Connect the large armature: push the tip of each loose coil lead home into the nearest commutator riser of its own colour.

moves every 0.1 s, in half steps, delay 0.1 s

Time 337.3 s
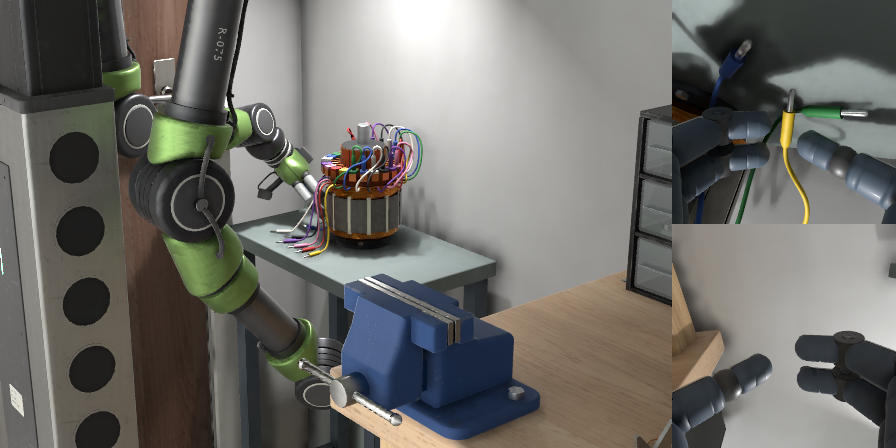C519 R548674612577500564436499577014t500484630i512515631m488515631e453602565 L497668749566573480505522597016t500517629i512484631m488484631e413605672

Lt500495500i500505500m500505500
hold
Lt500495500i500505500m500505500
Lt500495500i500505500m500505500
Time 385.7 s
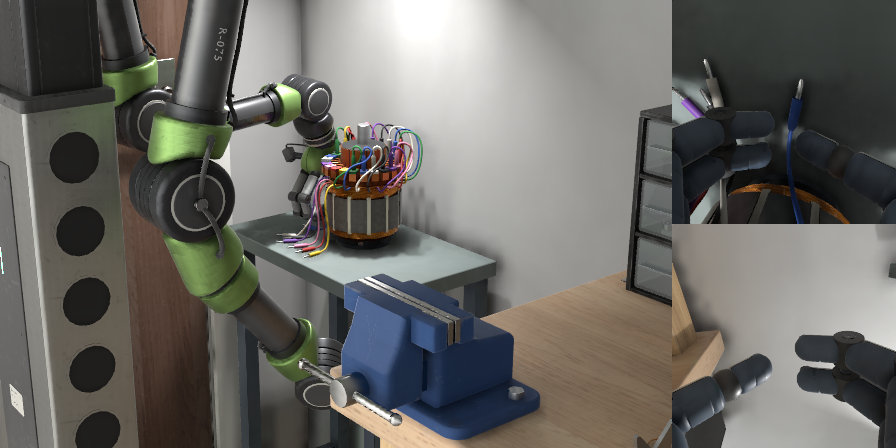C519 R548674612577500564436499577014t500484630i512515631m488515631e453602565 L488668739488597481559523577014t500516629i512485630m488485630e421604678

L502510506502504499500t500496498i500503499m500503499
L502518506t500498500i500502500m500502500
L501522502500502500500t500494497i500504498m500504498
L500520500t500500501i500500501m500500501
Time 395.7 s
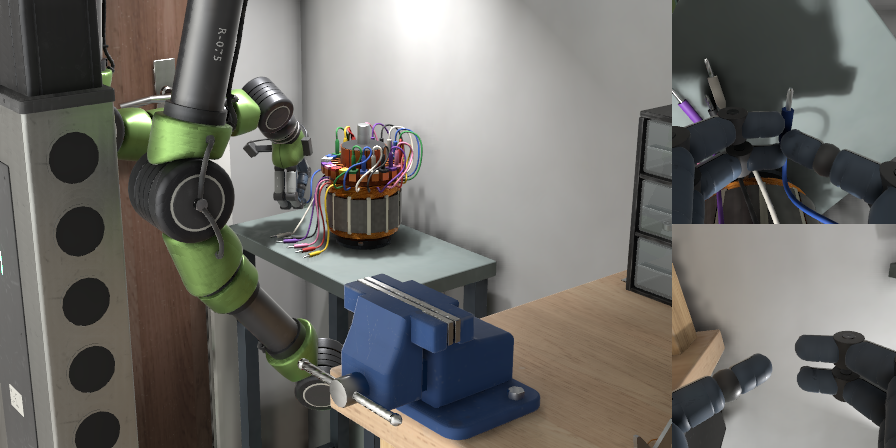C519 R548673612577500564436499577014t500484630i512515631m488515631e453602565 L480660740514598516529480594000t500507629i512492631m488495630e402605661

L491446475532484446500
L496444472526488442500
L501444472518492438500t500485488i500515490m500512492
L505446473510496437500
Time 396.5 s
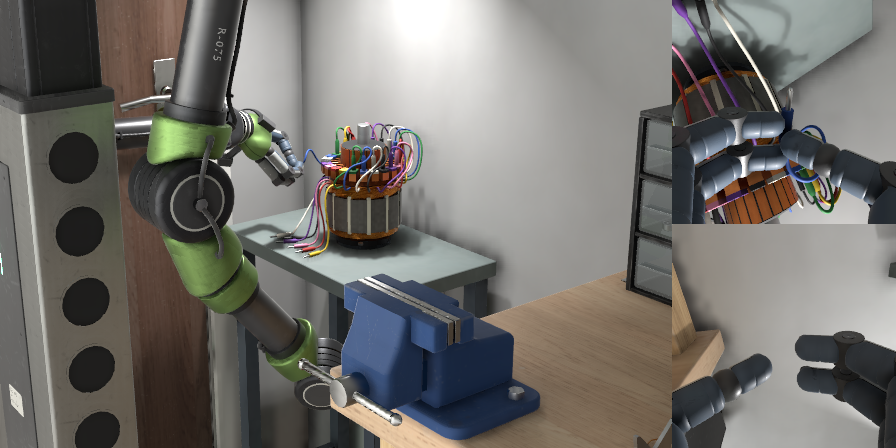C519 R548673612577500564436499577014t500484630i512515631m488515631e453602565 L482641732569563536492457590000t500507629i512492631m488496630e379596644

L512466487474496439500
L514466493470494440500
L517466500469492443500
L520466508469492443500
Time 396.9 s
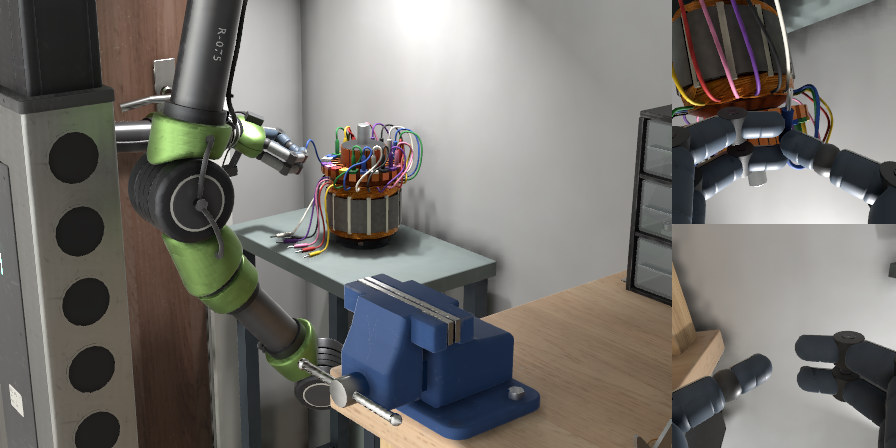C519 R548673612577500564436499577014t500484630i512515631m488515631e453602565 L484634729586540530478476595000t500507629i512492631m488496630e379595639

L521468518469490443500
L526470525472490444500
L531472527478492450500
L536478523487494458500
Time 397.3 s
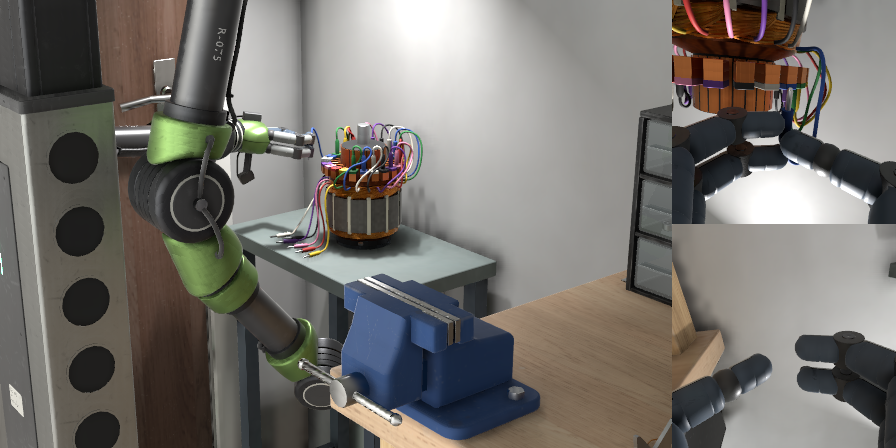C519 R548673612577500564436499577014t500484630i512515631m488515631e453601565 L489628732594515530469503595000t500507629i512492631m488496630e382596640

L538488510506496475500
L539496497521498486500
L526498491522500496500
L514498493
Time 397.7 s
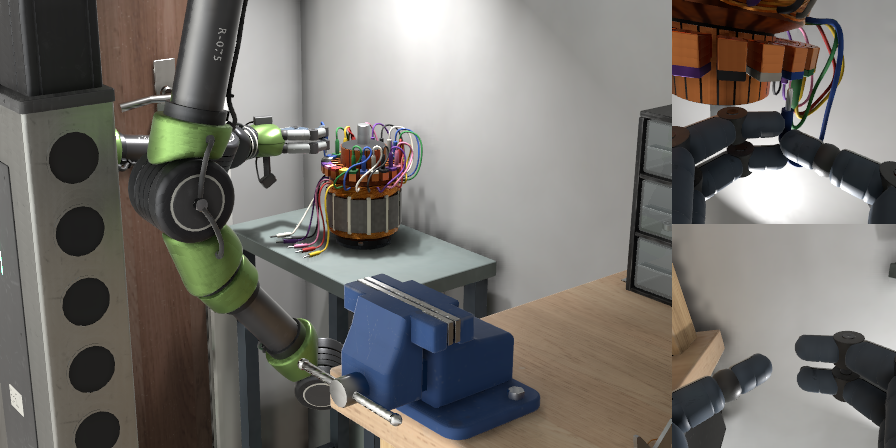C519 R548673612577500564436499577014t500484630i512515631m488515631e453601565 L495626734595500532468504595000t500507629i512492631m488496630e385599646

hold
hold
hold
L502502499499500498500
L502504499501500496500
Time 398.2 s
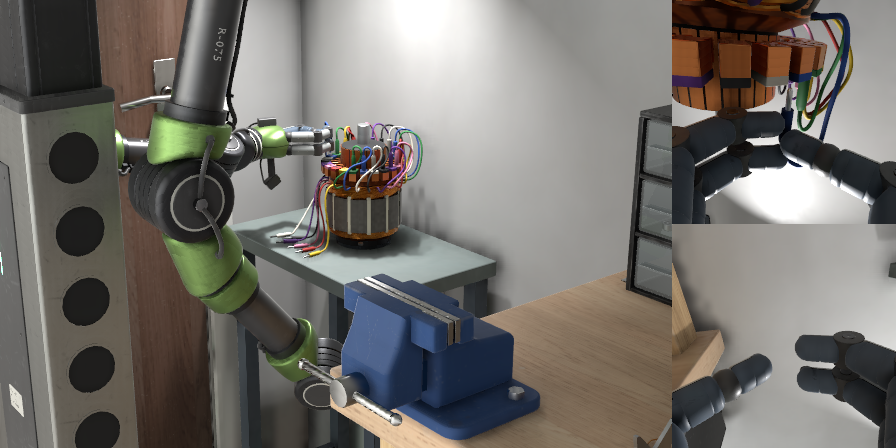C519 R548673612577500564436499577014t500484630i512515631m488515631e453601565 L496626733595499532468500595000t500507629i512492631m488496630e385599648

L502504499
hold
L500504500
L500508500
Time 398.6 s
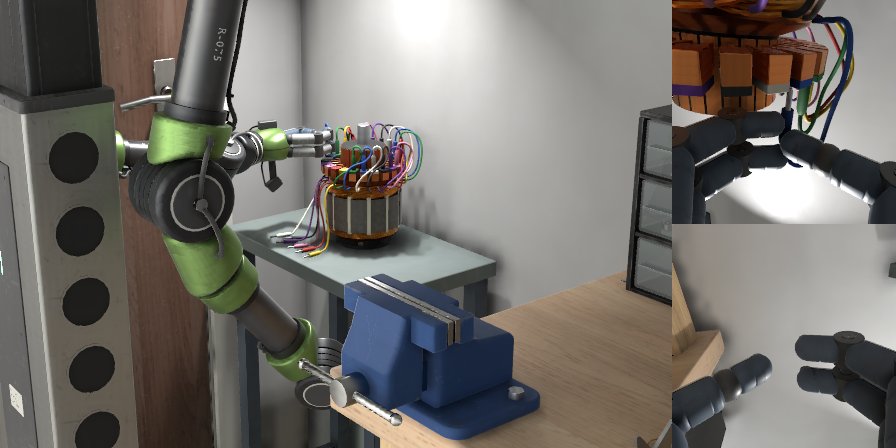C519 R548673612577500564436499577014t500484630i512515631m488515631e453602565 L497627733595497532468501595000t500507629i512492631m488496630e385600649

L500512500
L500512500
hold
L499506498
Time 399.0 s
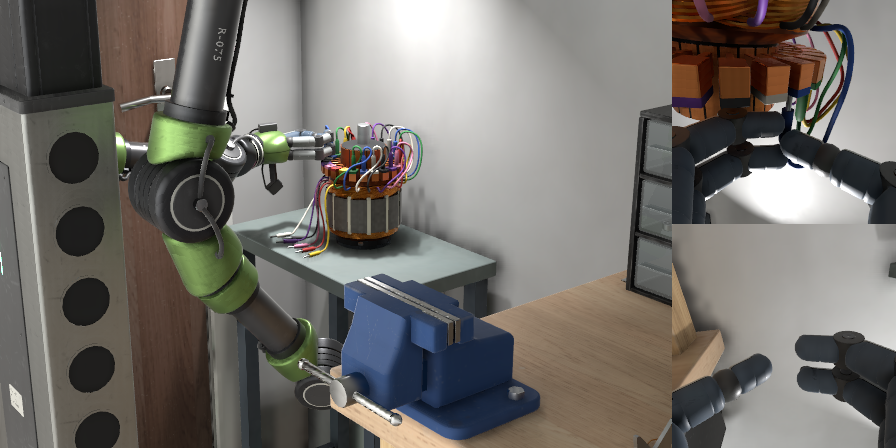C519 R548673612577500564436499577014t500484630i512515631m488515631e453601565 L497628734595497532468501595000t500507629i512492631m488496630e386600649

hold
hold
hold
L497508499t500480483i500519487m500515489
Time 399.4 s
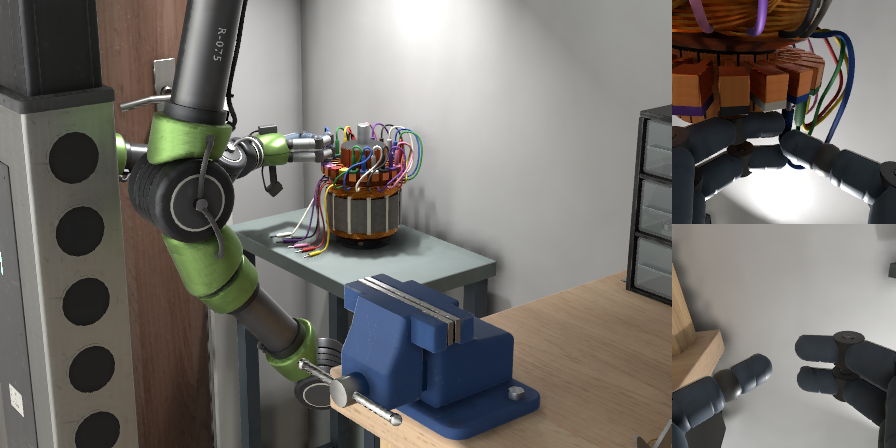C519 R548673612577500564436499577014t500484630i512515631m488515631e453602565 L497629734595497532468501595000t500507629i512492631m488496630e386600649

L497514499t500479481i500521486m500516488
L497522499t500478480i500521485m500517487
L497524499
L497522499
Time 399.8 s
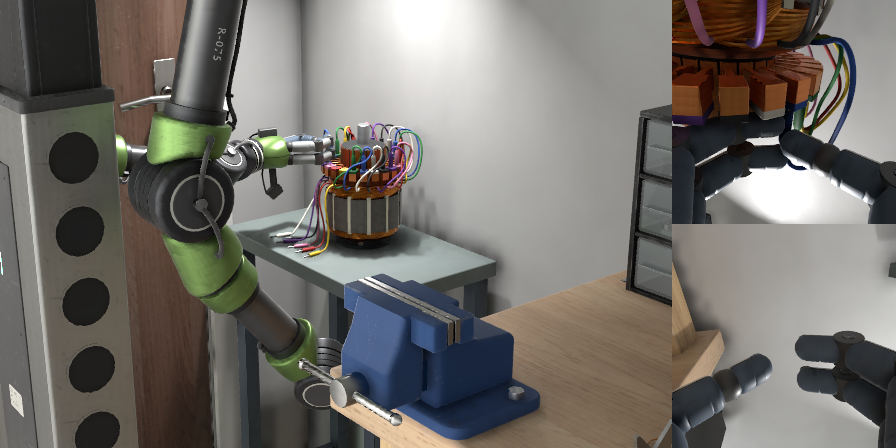C519 R548673612577500564436499577014t500484630i512515631m488515631e453601565 L497630734595496532468501595000t500507629i512492632m488496630e387600649

L497518497
hold
hold
L497518497
L497520497
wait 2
L497508497
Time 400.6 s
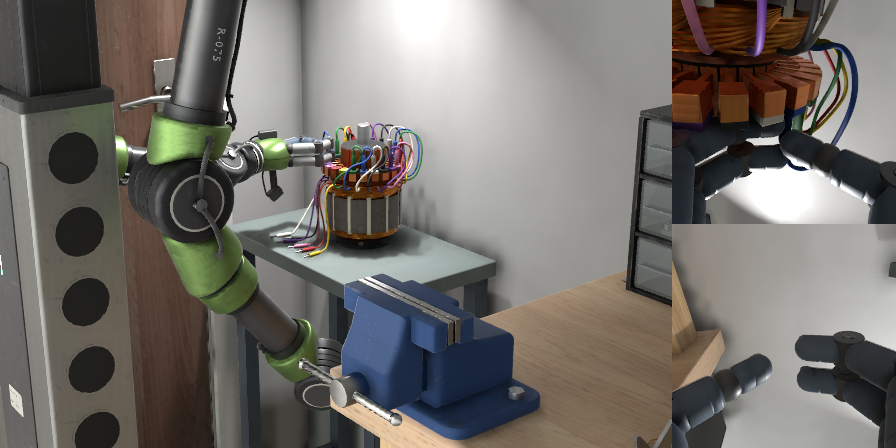C519 R548673612577500564436499577014t500484630i512515631m488515631e453601565 L497631734595496532468501595000t500507629i512492632m488496630e387600650

L497500497
L497498497t500484486i500515489m500511491
L494498496t500498496i500503496m500499498
L487498494t500508501i500495499m500490501
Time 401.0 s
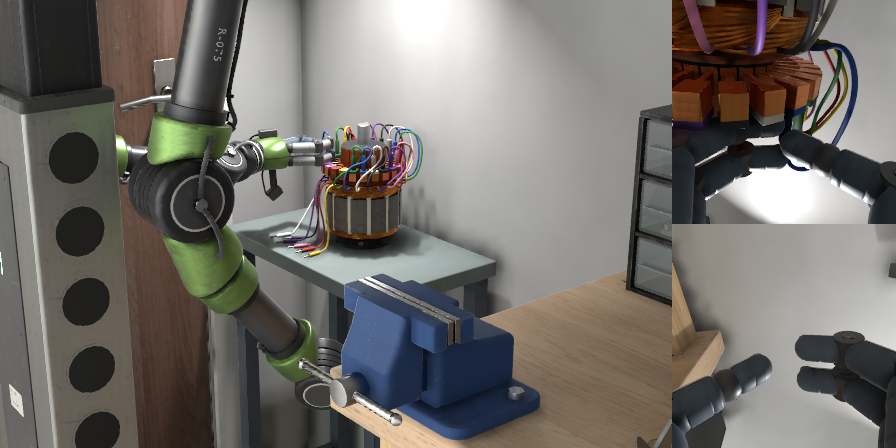C519 R548674612577500564436499577014t500484630i512515631m488515631e453602565 L497631734595497532468501595000t500507629i512492632m488496630e387600649

L478498491t500510501i500493499m500489500
L466496487i500491500
L461492486t500504501
L469492490m500499500
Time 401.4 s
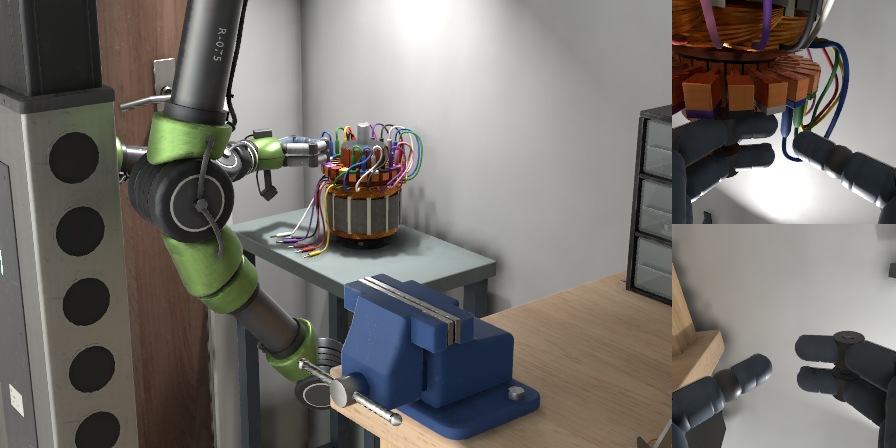C519 R548673612577500564436499577014t500484630i512515631m488515631e453602565 L494631732595497532468501595012t500515629i512486630m488486630e385599647

Li500500501
L495498498i500502500
Li500502500
hold
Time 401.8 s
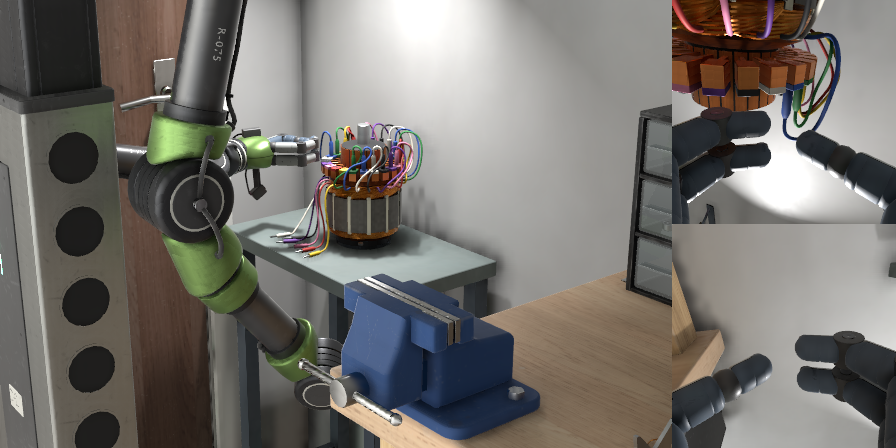C519 R548673612577500564436499577014t500484630i512515631m488515631e453601565 L490630731595497532468501595015t500516629i512483631m488485630e383598644

L500500500
hold
hold
L501502502
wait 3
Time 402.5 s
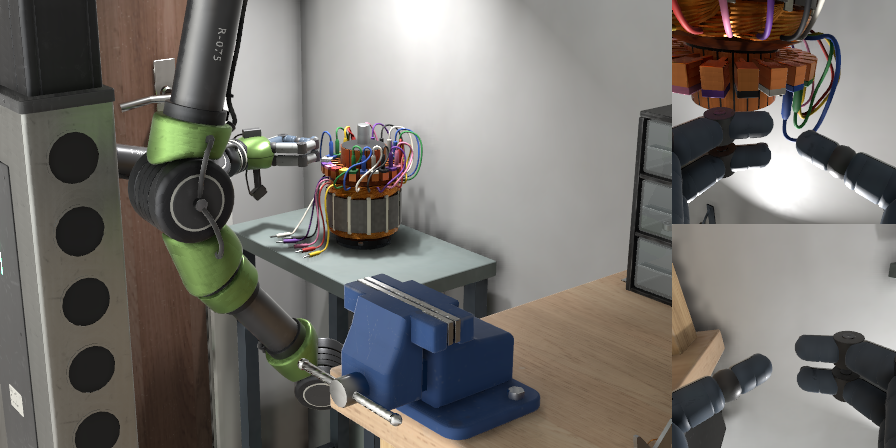C519 R548673612577500564436499577014t500484630i512515631m488515631e453601565 L490630731595497532468501595015t500516629i512485630m488485630e383598644

L485506499510494522500
L471512497522490545500
L463520496528488562500
L464524496528488567500
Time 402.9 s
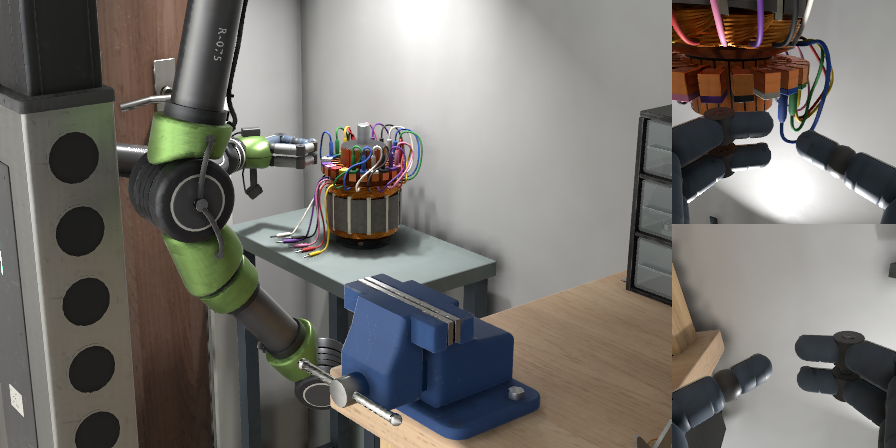C519 R548673612577500564436499577014t500484630i512515631m488515631e453601565 L488631731594505535466492594015t500516629i512485630m488485630e382597643

L471526497522488569500
L478528499518488570500
L484530503510490569500
L487532505499490568500
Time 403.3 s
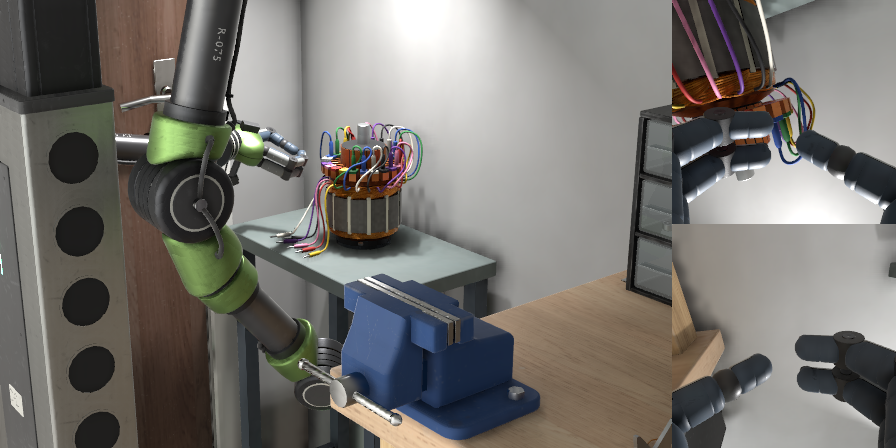C519 R548673612577500564436499577014t500484630i512515631m488515631e453601565 L482636731583535544468465588015t500516629i512485630m488485630e376595643

L491530505488492568500
L492530503480494569500
L493530505469500568500
L493528505461504565500
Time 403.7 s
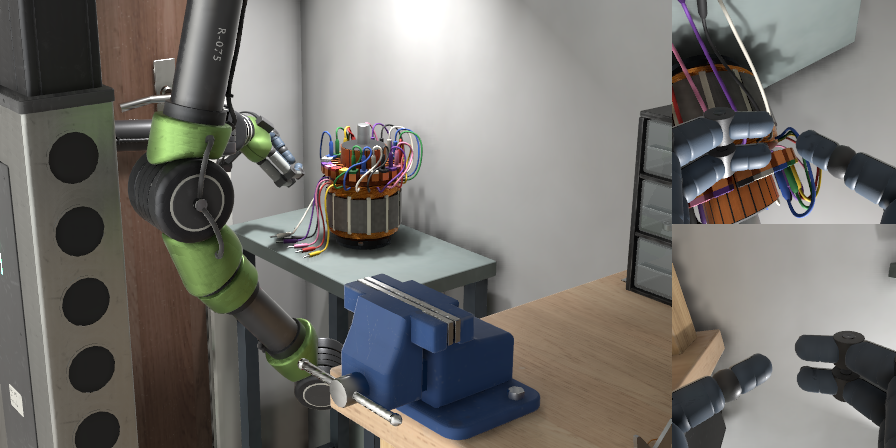C519 R548673612577500564436499577014t500484630i512515631m488515631e453601565 L480641732563562547477457587015t500516629i512485630m488485630e377597649

L496526506456510560500
L496526506452516557500
L496524506448522552500
L494522506445528549500
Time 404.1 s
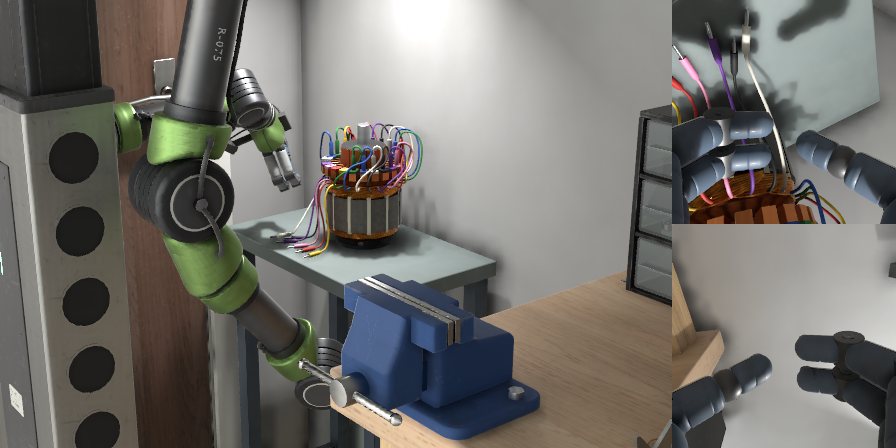C519 R548673612577500564436499577014t500484630i512515631m488515631e453601565 L478647733532591525495475597015t500516629i512485630m488485630e389602654

L493520509445532543500
L493518509444536539500
L493518509444538533500
L493516509446538528500
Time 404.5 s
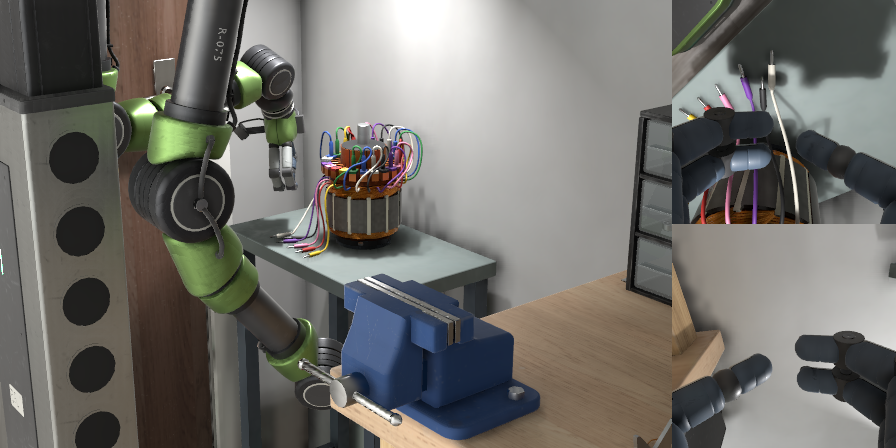C519 R548673612577500564436499577014t500484630i512515631m488515631e453601565 L477652734507599490515508598015t500516629i512485630m488485630e406605664

L494510506462528518500
hold
hold
hold
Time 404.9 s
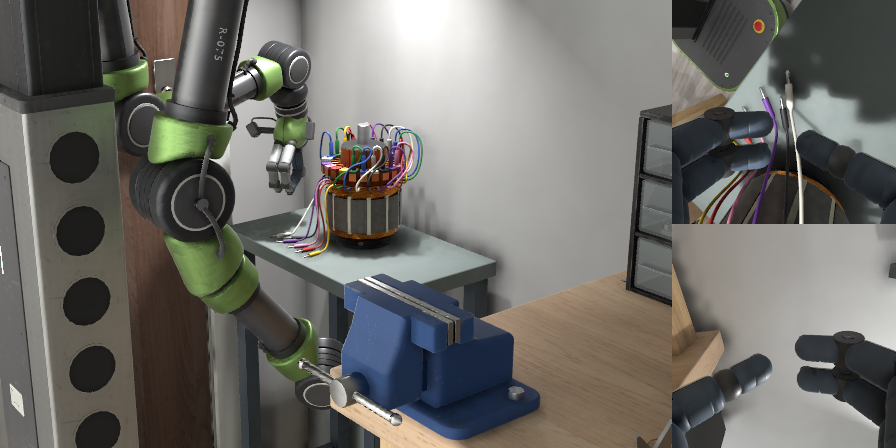C519 R548674612577500564436500577014t500484630i512515631m488515631e453601565 L476654734491594467529535589015t500516629i512485630m488485630e417605675

hold
hold
hold
L500518494500488494500t500498499i500501500m500501500
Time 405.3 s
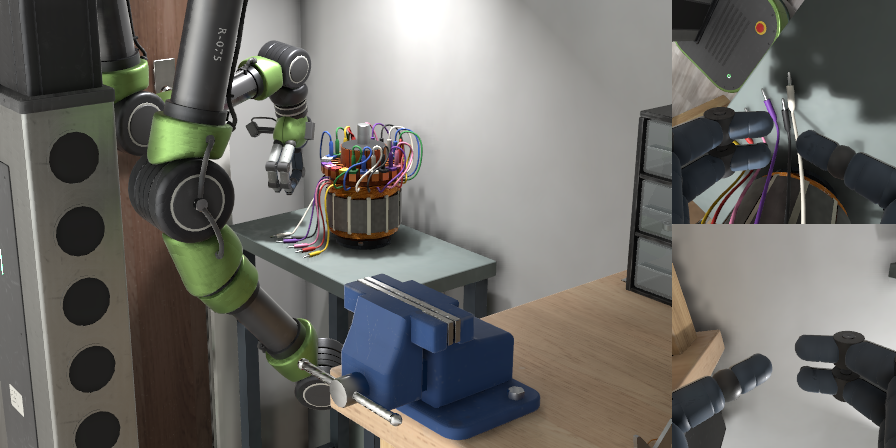C519 R548673612577500564436499577014t500484630i512515631m488515631e453601565 L476654734490593466529535589015t500516629i512485630m488485630e417605675

L500536487502478489500t500492496i500506498m500505498
L498552482503470484500t500497498i500502499m500502499
L498554482505470483500t500491495i500507497m500507497
L498556482507470483500t500500501i500501500m500501500
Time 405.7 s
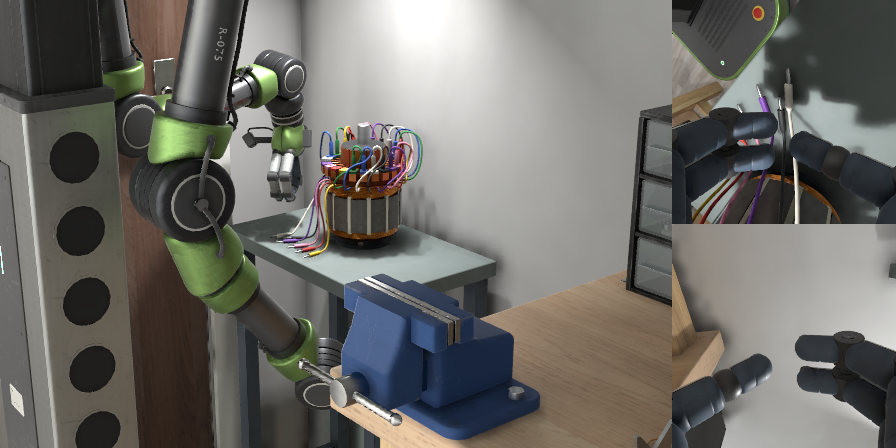C519 R548674612577500564436499577014t500484630i512515631m488515631e453602565 L476657733497594466524534591008t500512627i512488630m488487629e414605672

L498554482505470483500t500495498i500504499m500504499
L498546488504478488500t500505504i500497502m500497502
L500536494i500497502m500497502
L499526496
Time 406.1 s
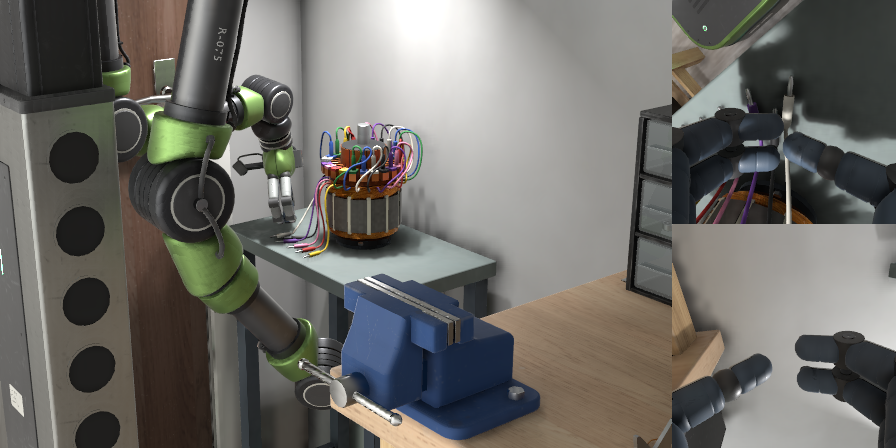C519 R548673612577500564436499577014t500484630i512515631m488515631e453602565 L476668730513594469509530595001t500508626i512491629m488491628e409605667

L499516498
L500508500
hold
hold
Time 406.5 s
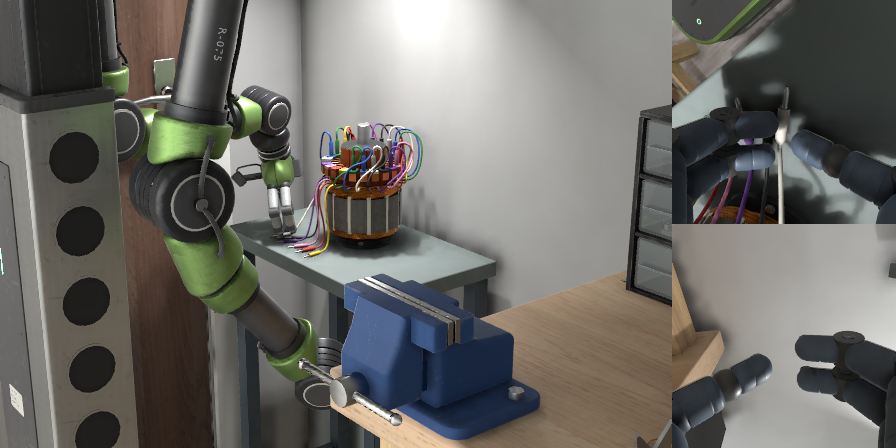C519 R548674612577500564436499577014t500484630i512515631m488515631e453601565 L476672730514594470508529595009t500513629i512488630m488488630e409605666

hold
hold
hold
L497498499
L497498497
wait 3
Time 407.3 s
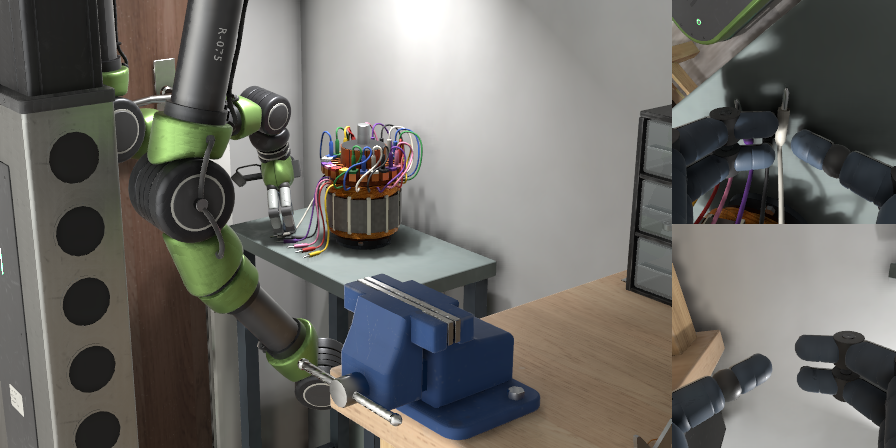C519 R548674612577500564436499577014t500484630i512515631m488515631e453602565 L476672730514594470508529595009t500513629i512488630m488488630e409605666

L499500498
L499500496
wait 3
Lt500495500i500505500m500504500
hold
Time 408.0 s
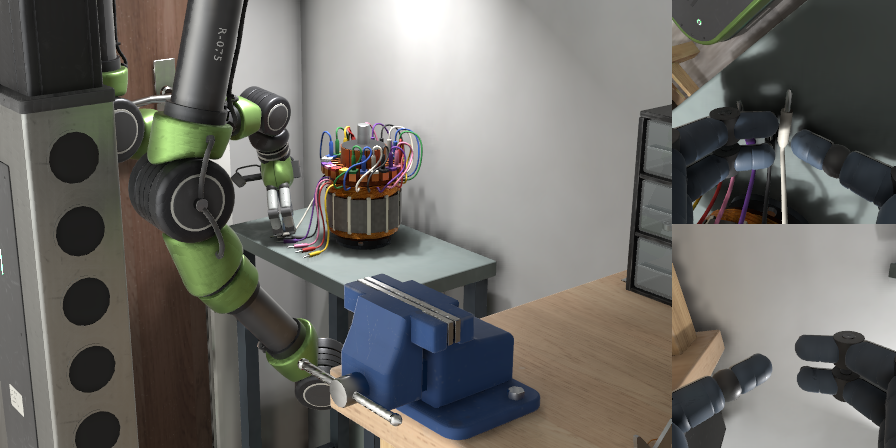C519 R548674612577500564436499577014t500484630i512515631m488515631e453602565 L476672729514594470508529595009t500513629i512488630m488488630e409605666

Lt500495500i500505500m500505500
Lt500495500i500505500m500505500
Lt500501500i500500499
Lt500499499i500502499m500500499
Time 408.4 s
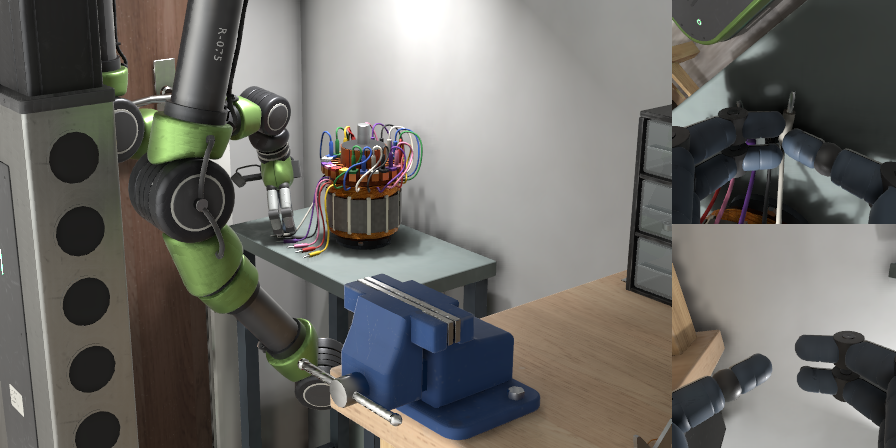C519 R548674612577500564436499577014t500484630i512515631m488515631e453601565 L476672729514594470508529595000t500508630i512492632m488493630e409605666

Lt500497497i500503497m500500499
Li500502499
Li500503499m500501500
Lt500497499
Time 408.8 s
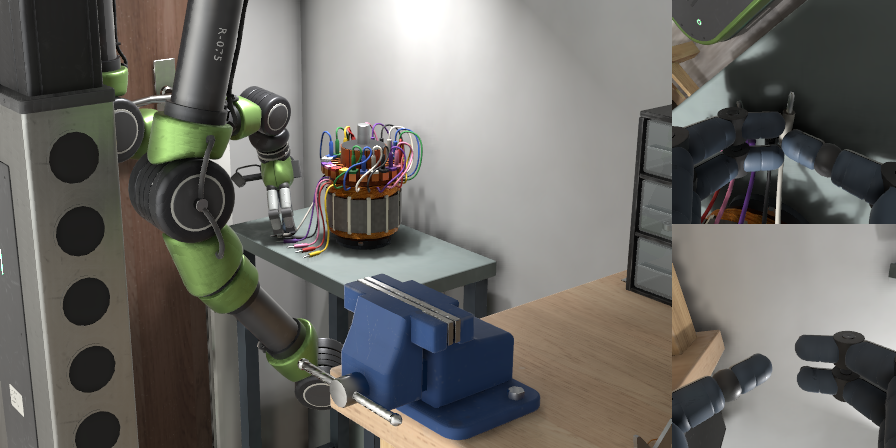C519 R548674612577500564436499577014t500484630i512515631m488515631e453602565 L476672729514594470508529595000t500508629i512492631m488493630e409605666

L503500501
L508498506
L514498510500502500500
L517498513
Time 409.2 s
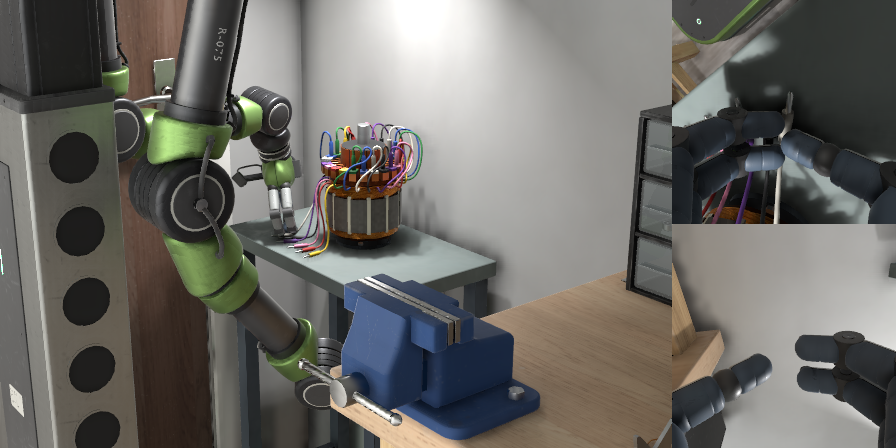C519 R548673612577500564436499577014t500484630i512515631m488515631e453602565 L477672730514594470508529595000t500507629i512492631m488494630e409605666

L518498515
L518498515
L513498512500502500500
L506498506
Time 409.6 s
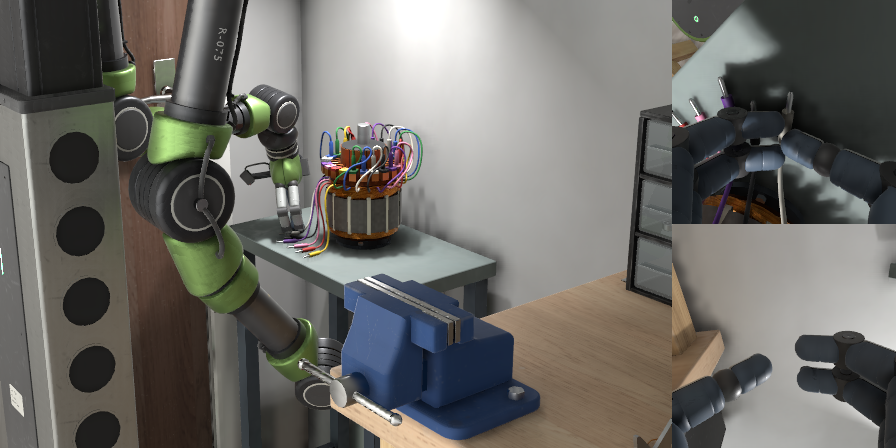C519 R548674612577500564436499577014t500484630i512515631m488515631e453602565 L480672732514594470508529595000t500507629i512491631m488494630e412605669

hold
hold
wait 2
L500500500t500501499i500501498m500497500
Lt500505500i500497499m500494501
